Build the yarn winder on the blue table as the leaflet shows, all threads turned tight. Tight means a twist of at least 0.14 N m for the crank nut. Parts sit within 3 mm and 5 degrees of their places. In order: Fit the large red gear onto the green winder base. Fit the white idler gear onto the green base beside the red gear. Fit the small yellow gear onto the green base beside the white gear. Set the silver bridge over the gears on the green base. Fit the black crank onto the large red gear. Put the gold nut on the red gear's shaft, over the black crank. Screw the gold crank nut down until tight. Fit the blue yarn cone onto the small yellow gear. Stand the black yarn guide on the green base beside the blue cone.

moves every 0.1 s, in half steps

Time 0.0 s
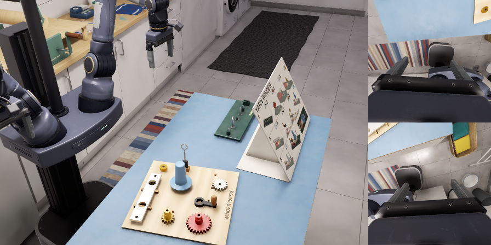C534 R381651449500600500444500417110e333593514 L474655587500600500444500417110e421593647

R499500504 L499502504
B501501495
B504499485
B509495470
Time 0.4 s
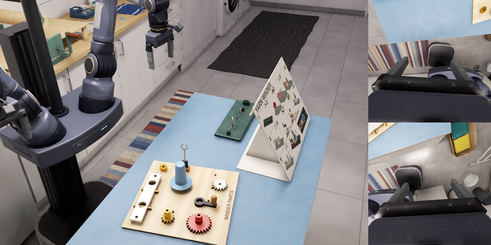C534 R378651448500600500442500419110e332593513 L474655583500600500442500419110e422593645

B515491455
L500500500 B519488443
B521486436
B523483428
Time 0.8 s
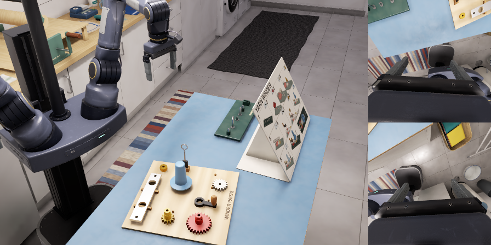C534 R358651439500600500429500429110e324593511 L475655556500600500429500430110e433593627

B526481423
B527480422
B526481426
B524481430
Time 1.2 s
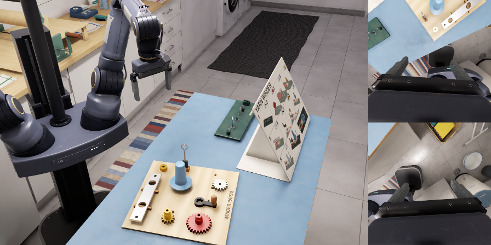C534 R329651431500600500415500447110e313594508 L469656519500600501415500447110e444593598

B520484440
B516487452
B512491464
B508495478
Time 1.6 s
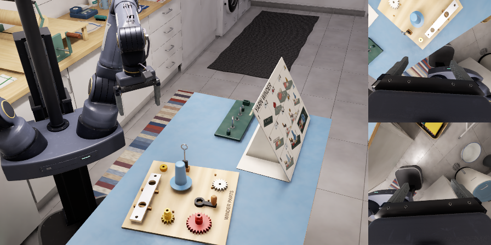C534 R311651430500600500410500457110e303594508 L461655501500600500409500458110e446593578

R503498503
hold
hold
R499498502
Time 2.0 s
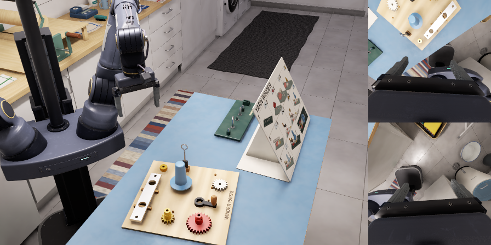C534 R310651430500600500409500458110e303594508 L461655499500600500409500459110e447593576

hold
hold
hold
L523494507504510499500
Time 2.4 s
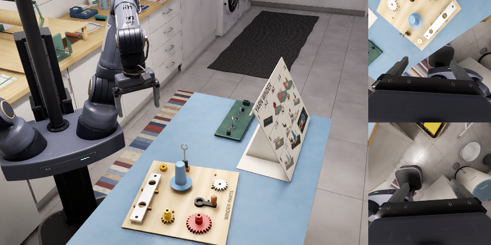C534 R310651430500600500409500458110e303594508 L461655499500600501409500459110e447593576

L549490511508522496500
L573488514512530495500
L581486517514534494500
L586486518514536494500
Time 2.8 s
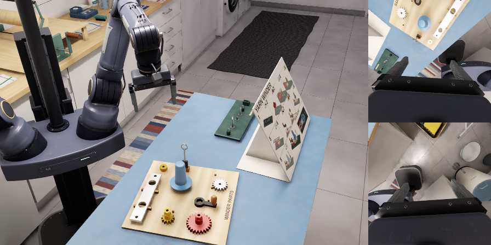C534 R310651430500600500409500458110e303594508 L474653501503600508403505477110e448593571

L586486518514538494500
L586486518514538494500
L586486518514536494500
L588486519514536494500
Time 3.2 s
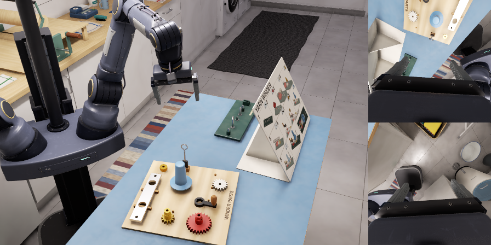C534 R310651430500600500409500458110e303594508 L494650504511598517401510507110e451594565

L588486519514538494500
L586486518514538494500
L586488518514536494500
L586488518514536494500
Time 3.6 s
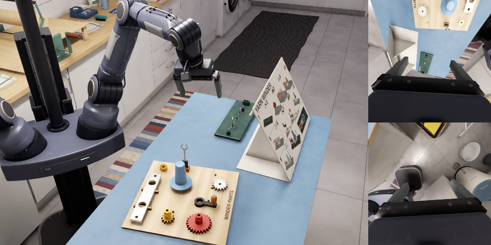C534 R310651430500600500409500458110e303594508 L512648507520595523407511534110e456596559

L588488519515538492500
L588488519515538492500
L586488520514538494500
L586490518514538494500
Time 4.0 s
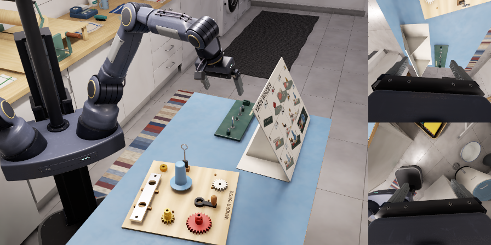C534 R310651430500600500409500458110e303594508 L531646510530592526420510559110e460599554

L588490519514538494500
L586490518513536493500
L588490521514538494500
L586492520514538494500
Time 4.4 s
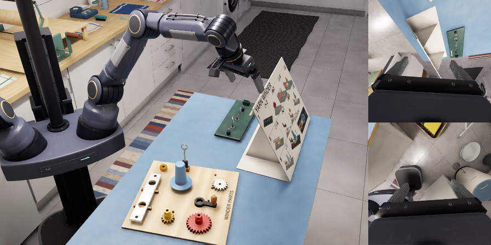C534 R310651430500600500409500458110e303594508 L549644514540588525439506579110e466604550

L586490520515536492500
L588490521513538492500
L582492519513536493500
L566494516512530495500
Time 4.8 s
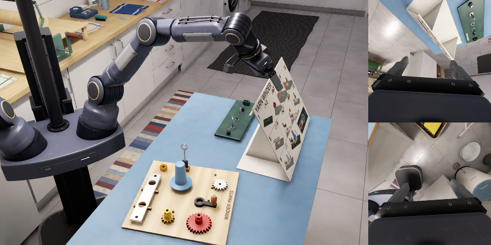C534 R310651430500600500409500458110e303594508 L567643517550584522461500592110e473609548

L550494514509522497500
L527496506505512497500
hold
hold
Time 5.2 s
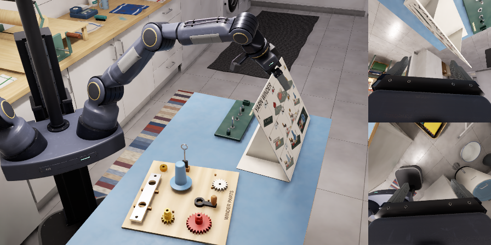C534 R310651430500600500409500458110e303594508 L572642518553582521468497595110e476613546

hold
hold
L497498503
L495496503
hold
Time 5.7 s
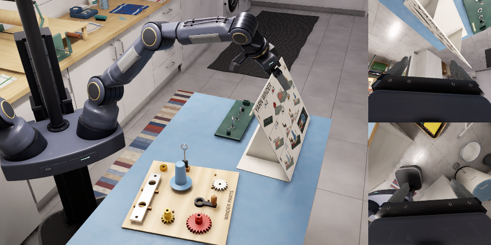C534 R310651430500600500409500458110e303594508 L572642518553582521468497595110e476613547

hold
hold
L473502485496490501460
L446506464491480503460
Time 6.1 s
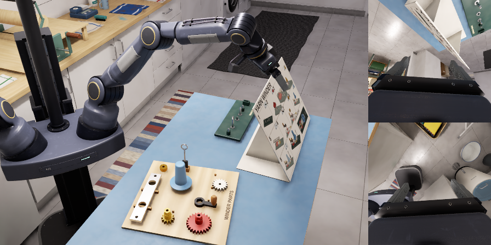C534 R310651430500600500409500458110e303594508 L568643516552583521463499593110e475612547

L423508445487470507460
L417514438486466506500
L414522433485464508460
L413526429485462508460
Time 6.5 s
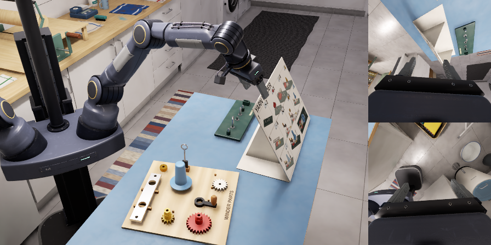C534 R310651430500600500409500458110e303594508 L551646503542588524442505581064e470609542

L418532426485464508466
L422534428485464508500
L426538429485464508500
L427544425483462507500
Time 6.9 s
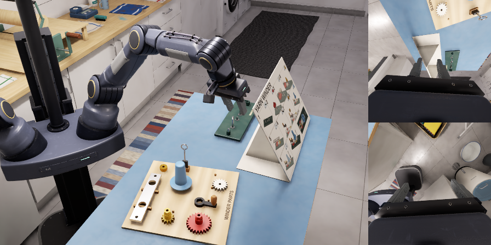C534 R310651430500600500409500458110e303594508 L537653490532591524425509565038e468611534

L433548425483464507500
L432552422483462507500
L437556426485464508500
L440562425485464508500
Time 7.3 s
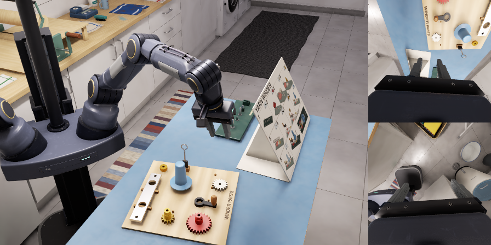C534 R310651430500600500409500458110e303594508 L522665472520596521409511540038e466615526

L449564430483464507500
L449570428483462507500
L454576431483462507500
L458580433485464508500
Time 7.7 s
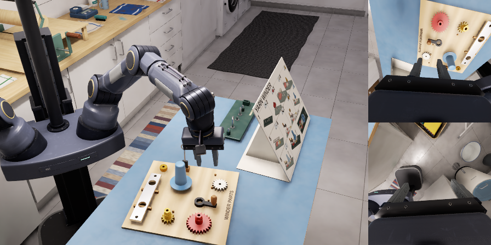C534 R310651430500600500409500458110e303594508 L512680457510598514401509513038e466621518

L463586438485464508500
L470588442484464505500
L476594449484464505500
L482594457485464508500
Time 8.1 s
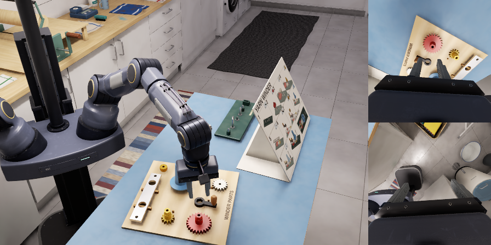C534 R310651430500600500409500458110e303594508 L505699445503600506401504486038e467629511

L491578470487470507500
L496556480489480503500
L497530491493490502500
L498510499497496501500
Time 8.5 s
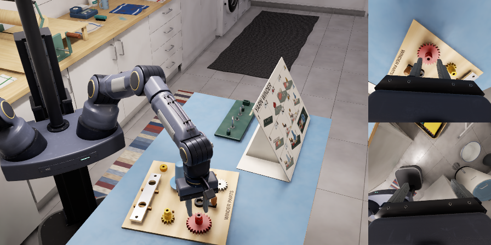C534 R310651430500600500409500458110e303594508 L504710441500600500404500473038e469634509

hold
hold
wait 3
L501496503
hold
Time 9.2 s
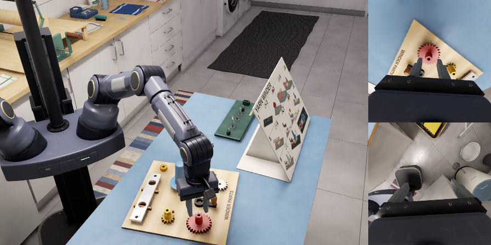C534 R310651430500600500409500458110e303594508 L505709441500600500404500473038e469634509

hold
L499500502
hold
L501504503
L501512503
L501522503
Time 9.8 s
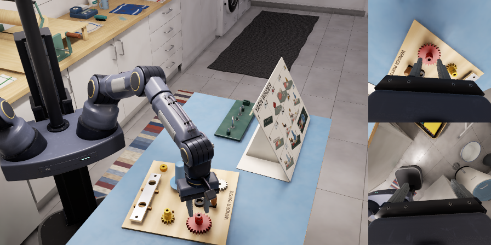C534 R310651430500600500409500458110e303594508 L505710441500600500404500473038e469635509

L501528503
L501524503
L499512504
hold
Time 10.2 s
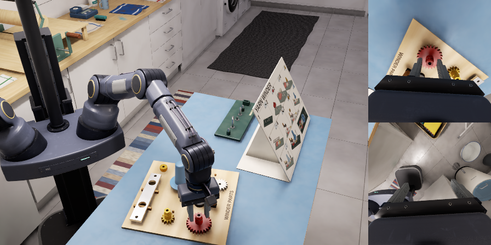C534 R310651430500600500409500458110e303594508 L505716441500600500404500473038e470636509

hold
hold
L500498500500500500462
hold
hold
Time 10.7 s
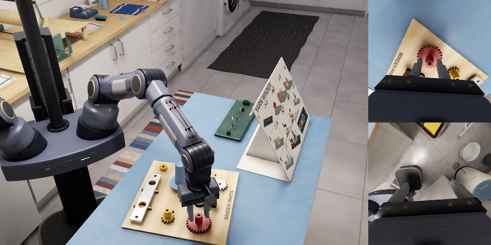C534 R310651430500600500409500458110e303594508 L505715441500600500404500473037e470637509

hold
hold
hold
L499490504
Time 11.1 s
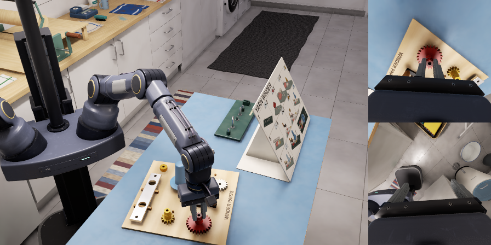C534 R310651430500600500409500458110e303594508 L505715441500600500404500473017e470637509

L499476504
L501456504
L501442509
L508432528
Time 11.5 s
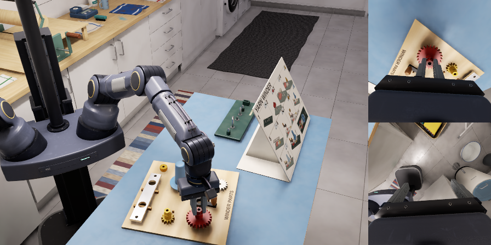C534 R310651430500600500409500458110e303594508 L505708442500600500404500473017e469633510

L516430557500502500500e509448551
L525440587500504500500
L529458601500504500500
L531474608500504500500
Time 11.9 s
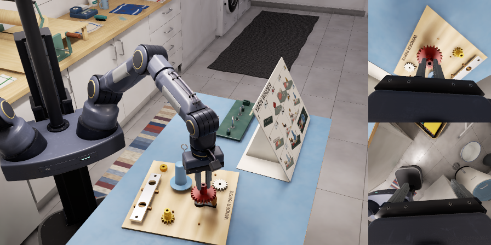C534 R310651430500600500409500458110e303594508 L510696457500600500403500475017e471621524

L529482608500504500500
L532486613500506500500
L533490611
L533492611502504501500
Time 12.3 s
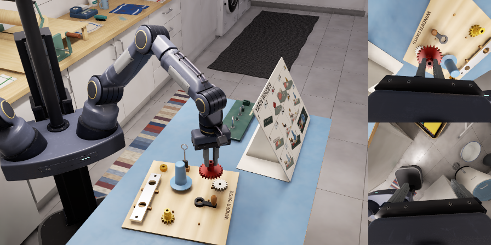C534 R310651430500600500409500458110e303594508 L517694479500600499402500478017e472612540

L532494613502504501500
L530496612500506500500
L532496613500504500500
L531496610500504500500
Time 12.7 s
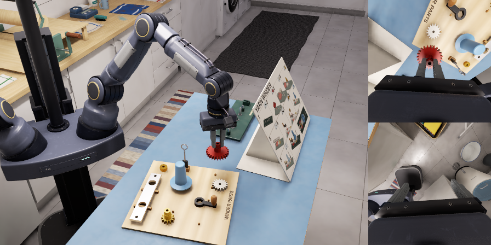C534 R310651430500600500409500458110e303594508 L523693499500600499402500482017e471607553

L533498611502504501500
L532498613502504501500
L531500608500504500500
L531500610500504500500
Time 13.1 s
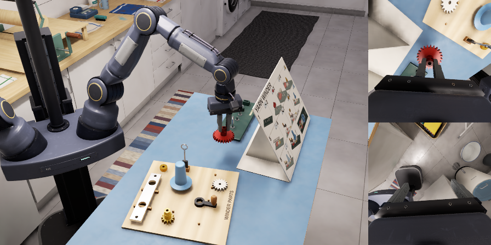C534 R310651430500600500409500458110e303594508 L531693524499600500401499485017e469604562

L531500610500506500500
L531502610
L531504610501504498500
L531506608501504498500
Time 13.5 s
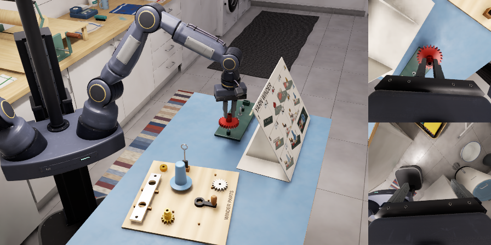C534 R310651430500600500409500458110e303594508 L538694546500600500401500488017e470604568

L530508606501504498500
L525512589500504500500
L516518562
L507516531502502501500
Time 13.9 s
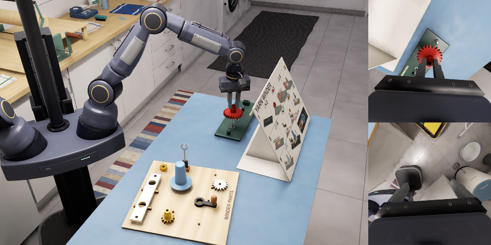C534 R310651430500600500409500458110e303594508 L544697564500600499400500491017e472607572

L502508513
L499500504
hold
hold
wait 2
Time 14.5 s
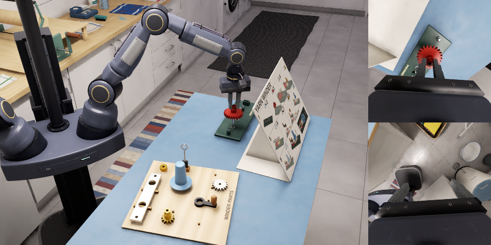C534 R310651430500600500409500458110e303594508 L544698565500600500400500491017e473607572

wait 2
L496502499498500499500
L495506496
L495508496
L496510499
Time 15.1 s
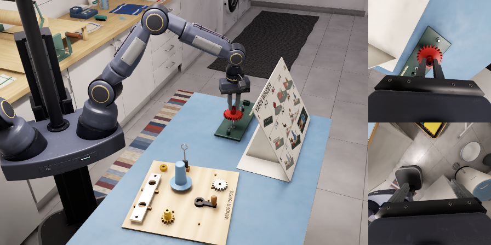C534 R310651430500600500409500458110e303594508 L544700565500600500400500491017e473607572

L497510501
L497510501
L497506501
hold
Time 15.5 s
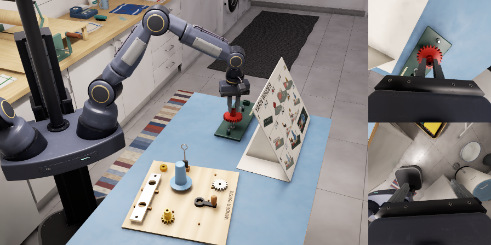C534 R310651430500600500409500458110e303594508 L544702565500600500400500491017e474608572

hold
L497512501
L497526501
L499536502
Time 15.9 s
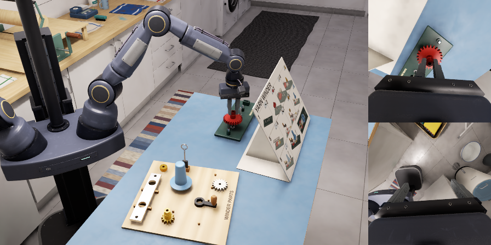C534 R310651430500600500409500458110e303594508 L544704565500600500400500491017e475609571

L497536501
L497532501
L497526501
L497518501
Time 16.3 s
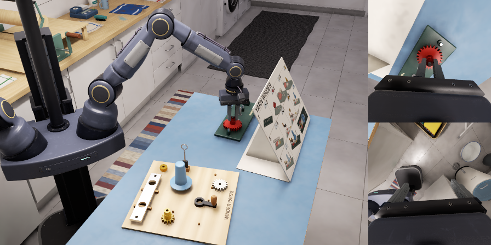C534 R310651430500600500409500458110e303594508 L544712565500600500400500491017e478611571

L497512501
L497506501
hold
hold
L497502501498500499540
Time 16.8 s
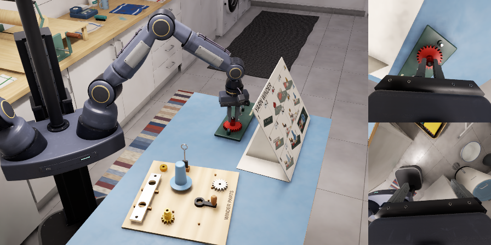C534 R310651430500600500409500458110e303594508 L544713565500600500400500491017e478612571

L497502501498500499540
L497502501500500500540
L497502501500500500540
L497502501500500500540
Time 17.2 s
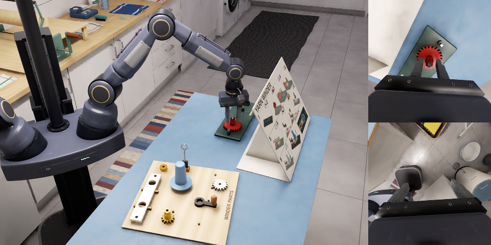C534 R310651430500600500409500458110e303594508 L544714565500600499400500491033e478612571

L499498502500500500535
hold
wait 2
L497498501
L497492501
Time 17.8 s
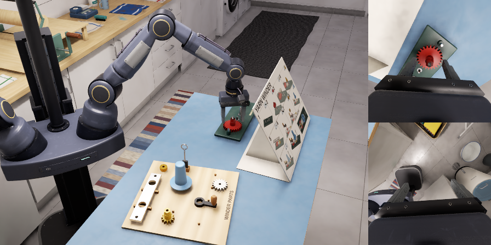C534 R310651430500600500409500458110e303594508 L544714565500600499400500491068e478612571

L497478501
L497470491500504500500
L491468470500508500500
L485474441501514498500
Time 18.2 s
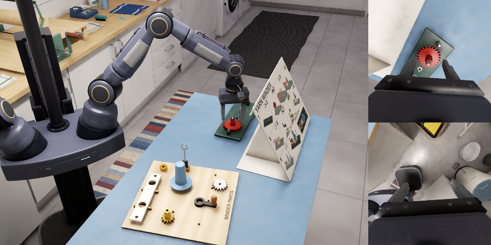C534 R310651430500600500409500458110e303594508 L543709562500600499400500494068e476610571

L479482414500518500500
L475490398500522500500
L476496394500524500500
L476500394500524500500
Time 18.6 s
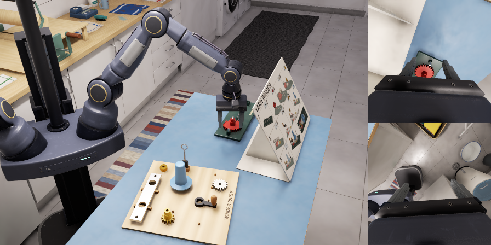C534 R310651430500600500409500458110e303594508 L539707545500600500400500506068e475608566

L474502394500524500500
L474502394500524500500
L474502394498524499500
L474506394498524499500
